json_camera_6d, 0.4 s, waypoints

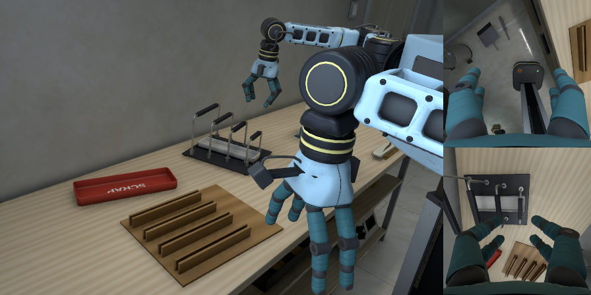R 124 -155 1200, -13 88 46, 87 32 -37, 45, tips 19 -31 130, 19 30 131, -19 30 131, -19 -31 131. L 109 127 485, -7 90 42, -30 -42 85, 112, tips 19 66 131, 19 -66 131, -19 -66 131, -19 66 131. Base. Camera 585, 8 -90 -42
{"right": {"position": [0.124, -0.155, 1.200], "rotation": [0.473, -0.347, 0.810, 0.871, 0.323, -0.370], "gripper": 0.045, "thumb": [0.019, -0.031, 0.130], "index": [0.019, 0.030, 0.131], "middle": [-0.019, 0.030, 0.131], "ring": [-0.019, -0.031, 0.131]}, "left": {"position": [0.109, 0.127, 0.485], "rotation": [-0.950, 0.066, -0.306, -0.304, -0.423, 0.854], "gripper": 0.112, "thumb": [0.019, 0.066, 0.131], "index": [0.019, -0.066, 0.131], "middle": [-0.019, -0.066, 0.131], "ring": [-0.019, 0.066, 0.131]}, "base": [0.000, 0.000, 0.000]}

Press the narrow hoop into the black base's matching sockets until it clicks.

{"done": true}
